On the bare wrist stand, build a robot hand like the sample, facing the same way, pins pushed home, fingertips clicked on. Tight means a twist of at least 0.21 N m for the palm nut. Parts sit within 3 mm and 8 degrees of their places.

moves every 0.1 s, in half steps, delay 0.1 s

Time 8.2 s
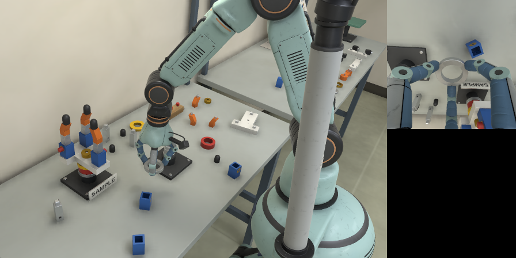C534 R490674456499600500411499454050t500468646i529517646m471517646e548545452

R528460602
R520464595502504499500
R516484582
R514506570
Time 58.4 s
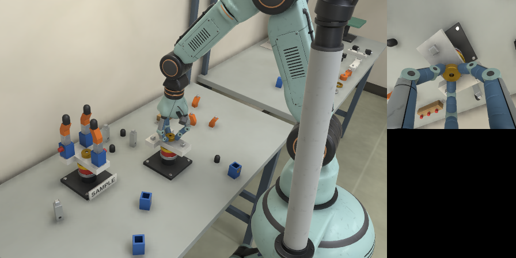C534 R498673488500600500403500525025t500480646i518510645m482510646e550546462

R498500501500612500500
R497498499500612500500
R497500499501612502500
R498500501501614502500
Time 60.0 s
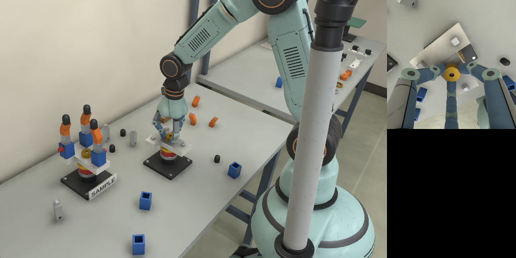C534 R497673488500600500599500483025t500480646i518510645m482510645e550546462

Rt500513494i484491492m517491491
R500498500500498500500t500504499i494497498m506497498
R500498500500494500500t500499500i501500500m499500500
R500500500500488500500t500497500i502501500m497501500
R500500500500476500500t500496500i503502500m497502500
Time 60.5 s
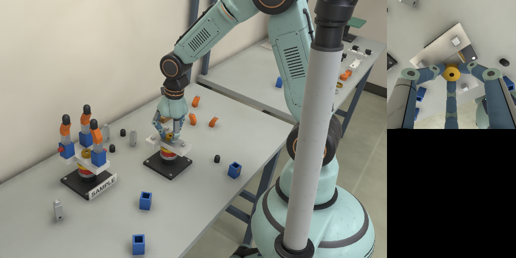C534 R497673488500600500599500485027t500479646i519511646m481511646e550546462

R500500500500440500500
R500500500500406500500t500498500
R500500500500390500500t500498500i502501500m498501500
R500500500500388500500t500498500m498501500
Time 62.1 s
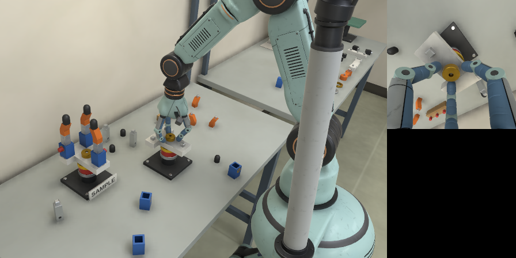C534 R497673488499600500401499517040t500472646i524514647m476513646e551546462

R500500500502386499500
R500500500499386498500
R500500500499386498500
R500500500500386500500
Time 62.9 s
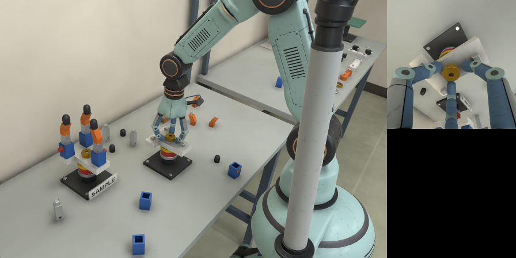C534 R497673488500600500498500400040t500472646i524514647m476513646e550546462

R500500500500386500500
R500500500500392500500
R500500500500432500500
R500500500500476500500
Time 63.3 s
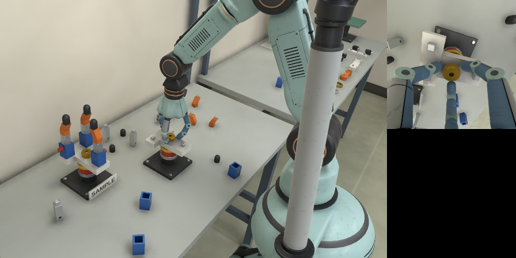C534 R497673488500600500565500424040t500472646i524514647m476513646e550546462

hold
hold
R500500500500504500500t500504501i495497500m504498501
R500500500500508500500
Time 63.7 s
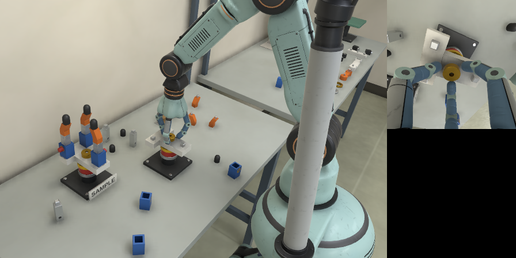C534 R497673488500600500573500431040t500472646i524514647m476513646e550546462

R500500500500510500500t500504500m504498500
R500500500500514500500t500506500i495497500m505497500
R500500500500520500500t500506500i499499500m505497500
R500500500500530500500t500503500m501500500
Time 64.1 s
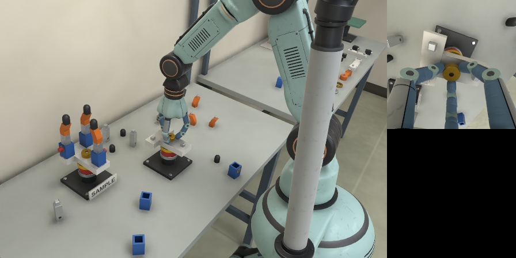C534 R497673488500600500566500425030t500477647i520511647m481511647e550546462

R500500500500562500500t500507497i489494495m509494495
R500502500500594500500t500513493i480490489m517489489
R500502500500610500500t500514493i479489489m518488489
R500500500500612500500t500516492i478489488m519487488
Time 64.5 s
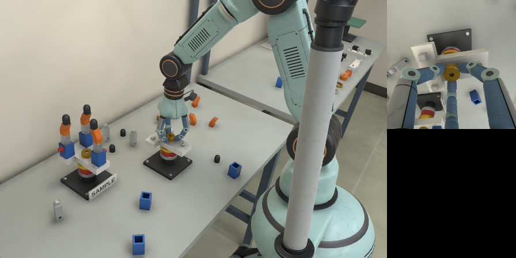C534 R497673488500600500519500402026t500479646i519510646m483511646e550546462

R500500500500612500500t500517491i476489486m521487487
R500500500500612500500t500518491i475488486m522486487
R500498500500614500500m522486486
R500498500500612500500
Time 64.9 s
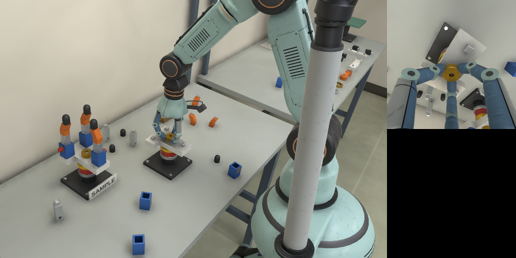C534 R497673488500600500438500421025t500479646i518510646m483511646e550546462

R500500500500612500500
R500498500500612500500
R500498500500612500500
R500500500500614500500
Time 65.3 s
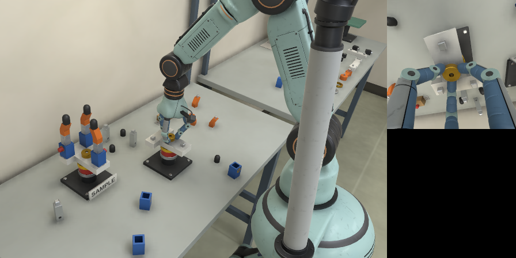C534 R497673488500600500400500494025t500479646i518510646m483510646e550546462

R500500500500612500500
R499498498500612500500
R499498498501614502500
R500500500501614502500
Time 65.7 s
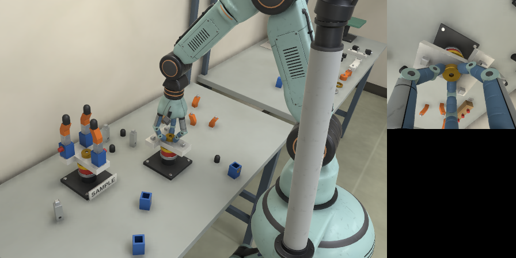C534 R497674488500600500429500570025t500479646i518510646m483510646e550546462

R500500500500614500500
R499498498500612500500
R499498498500612500500i476489486
R500500500500612500500
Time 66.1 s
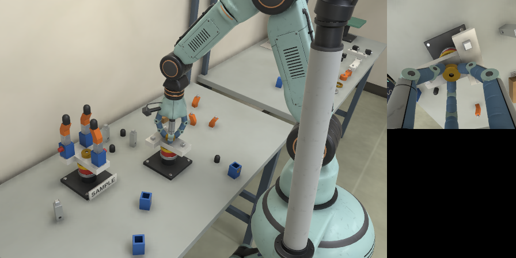C534 R498674488500600500506500600025t500479646i518510646m482510646e550546462

R500500500500612500500
R500498500500612500500
R500500500501614502500
R500500500501614502500
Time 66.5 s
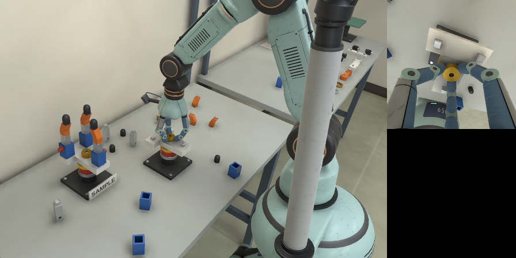C534 R498674488500600500579500562025t500479646i518510646m483510646e550546462

R500498500500612500500
R498500501500604500500
R498500501500566500500
R500498500500524500500
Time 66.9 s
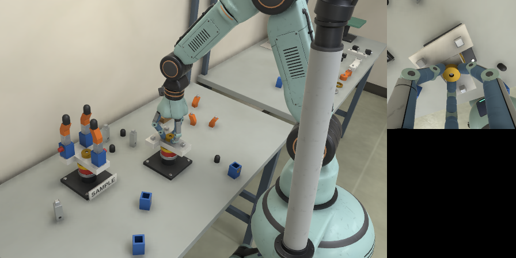C534 R497674488500600500599500488025t500480646i518510646m482510646e550546462

hold
Rt500512494i482493491m516489491
hold
hold
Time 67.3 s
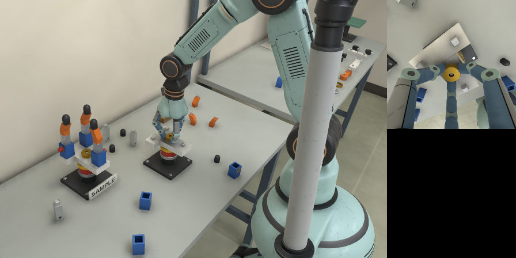C534 R498674488500600500599500484026t500479646i518510646m482510646e550546462

hold
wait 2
R500498500500498500500t500506497i491496496m508495496
R500498500500494500500t500501500i499500500m501500500
R500498500500488500500t500498500i502501500m498501500
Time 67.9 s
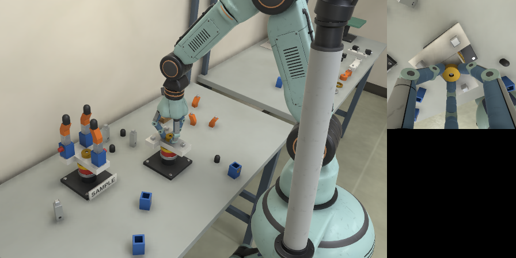C534 R498674488500600500599500485027t500479646i518511646m482510646e550546462

R499498498500476500500t500496500i503502500m497502500
R500500500500442500500t500496500i504502500m497502500
R500500500500406500500
R500500500500390500500i503501500m498502500
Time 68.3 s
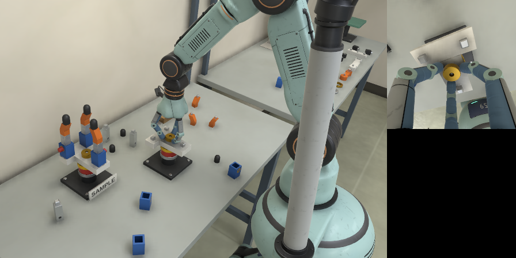C534 R497673488500600500598500518034t500475646i521513647m478512646e550546462

R500500500500386500500t500499500m498501500
R500500500500386500500t500498500m498501500
R500500500500386500500
R500500500500386500500
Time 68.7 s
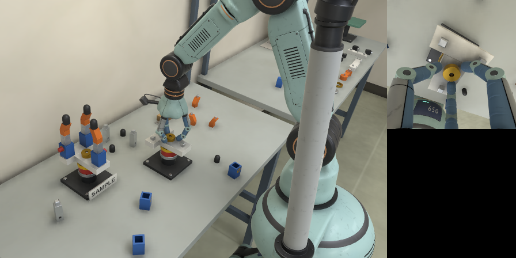C534 R497673488500600500560500580038t500473646i524514647m476513646e550546462

R500500500499386498500
R500500500499384498500
R500500500500384500500
R500500500500386500500
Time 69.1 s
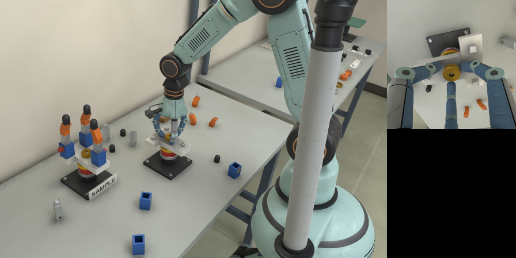C534 R497673488500600500467500595040t500472646i524514647m476514647e550546462

R500500500500388500500
R500500500500386500500
R500500500500386500500
R500500500500386500500
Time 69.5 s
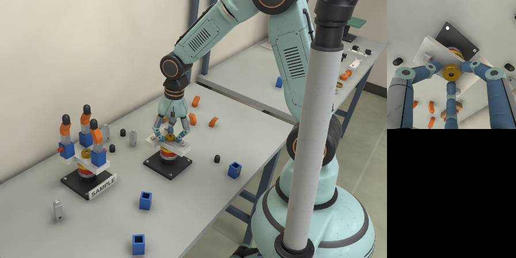C534 R497673488500600500412500547040t500472646i524514647m476514647e550546462

R500500500500386500500
R500500500500386500500
R500500500502386499500
R500500500502386499500
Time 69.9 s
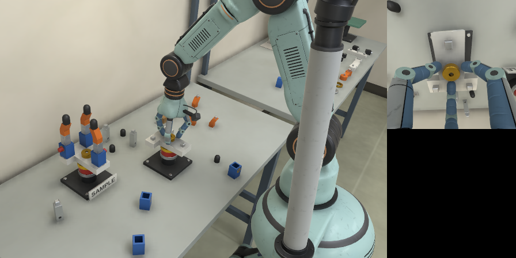C534 R497673488499600500411499454040t500472646i524514647m476514647e550546462

R500500500500386500500
R500500500500386500500
R500500500502388499500
R500500500502386499500
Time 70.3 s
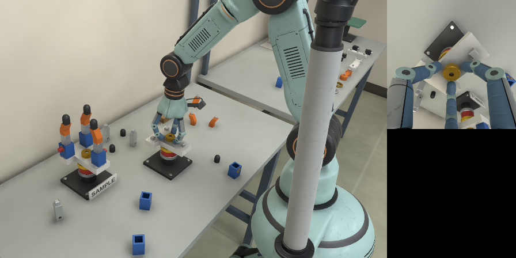C534 R497673488499600500467500406040t500472646i524514647m476514647e550546462

R500500500500386500500
R500500500500386500500
R500500500500394500500
R500500500500434500500
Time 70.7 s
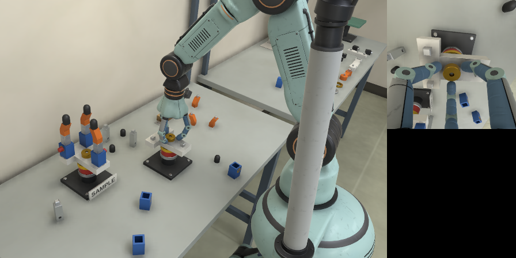C534 R497673488499600500550500414040t500472646i524514647m476514647e550546462

R500500500500476500500
hold
hold
R500500500500504500500t500504500i496497500m504498500
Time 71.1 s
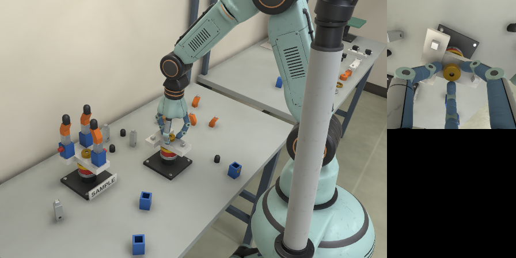C534 R497673488499600500573500432040t500472646i524514647m476514647e550546462

R500500500500508500500
R500500500500510500500t500504500i496497500m504498500
R500500500500514500500t500504500i495498500m504498500
R500500500500520500500t500504500i495498500m504498500
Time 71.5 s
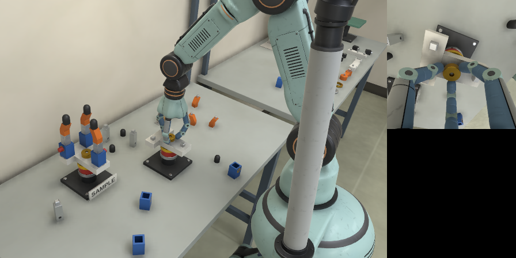C534 R497673488499600500569500428032t500476646i520511647m479512647e550546462

R500500500500530500500t500504500i499500500m504498500
R500500500500562500500t500502499i495497498m504497498
R500502500500594500500t500509496i486493493m512492494
R500502500500610500500t500514493i479489488m518488489
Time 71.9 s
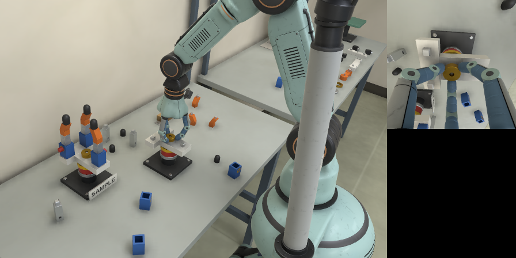C534 R497673488500600500538500408028t500478647i520510647m481511647e550546462

R500500500500612500500t500516492i477489487m520488488
R500500500500612500500t500517492i476488486m522487487
R500500500500614500500t500518491i475487485m523487486
R500498500500612500500
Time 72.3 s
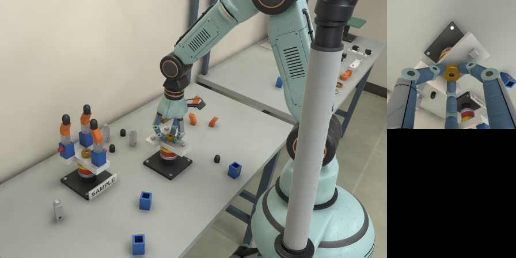C534 R497674488500600500456500410025t500479646i518510646m482510646e550546462

R500498500498612501500
R500500500498612501500
R500498500500612500500
R500498500500612500500
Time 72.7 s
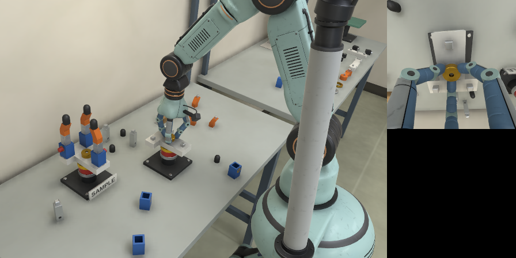C534 R498674488500600500407500463025t500480646i518510646m482510646e550546462

R500500500500612500500
R500498500500612500500
R500498500500614500500
R500500500500614500500
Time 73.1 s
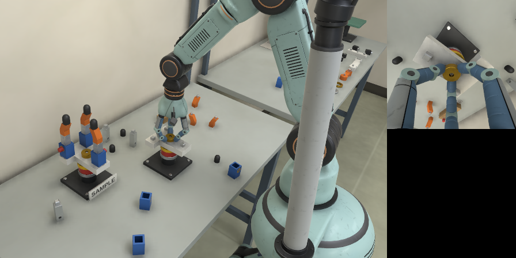C534 R498674488500600500416500555025t500480646i518510646m482510646e550546462

R500500500501612502500
R500498500501612502500
R500498500500612500500
R500500500498614501500
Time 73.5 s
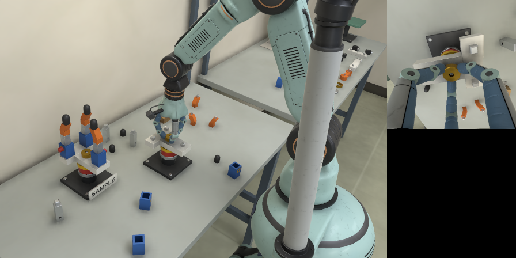C534 R498674488500600500485500599025t500480646i518510646m482510646e550546462

R500500500500614500500
R500498500500612500500i475488486m522486486
R500498500500612500500
R500500500500612500500
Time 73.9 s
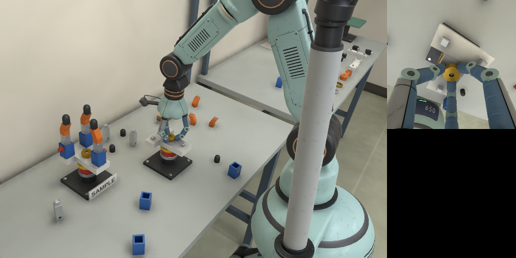C534 R497674488500600500565500576025t500480646i518510646m482510646e550546462

R500500500500612500500
R500498500500612500500
R500498500500604500500
R499500498500564500500
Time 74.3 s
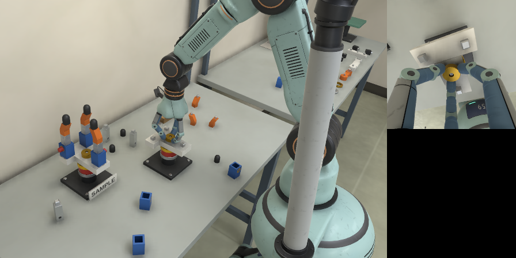C534 R497674488500600500600500502025t500480646i518510646m482510646e550546463

R499500498500524500500
hold
hold
R500498500500496500500t500511495i484491492m515491492
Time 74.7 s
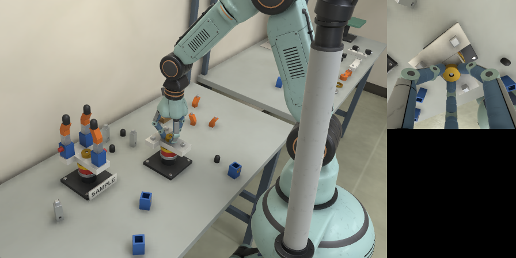C534 R497674488500600500598500483025t500480646i518510646m482510646e550547463

R500498500500492500500t500504499i494497498m505497498
R500500500500488500500t500499500i501500500m499501500
R499500498501478502500t500497500i503501500m498502500
R499500498500442500500t500495500i504502500m497503500
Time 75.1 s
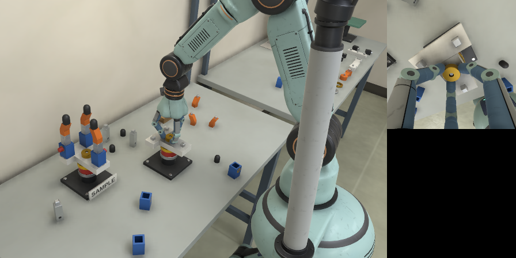C534 R497674488500600500599500490028t500478646i519511647m480510646e550546462

R500500500500404500500m497502500
R500500500500390500500t500498500i502501500
R500500500500386500500i503501500m498501500
R500500500500384500500t500499500
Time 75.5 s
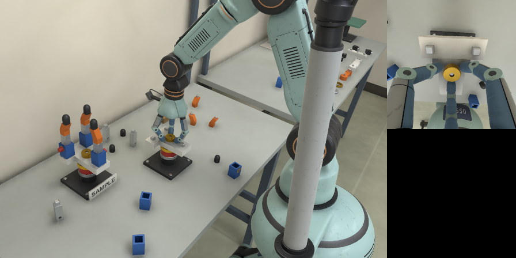C534 R497674488500600500588500547036t500474646i522513647m477513646e550546462

R500500500500386500500m499501500
R500500500500386500500t500498501
R500500500500386500500
R500500500500386500500
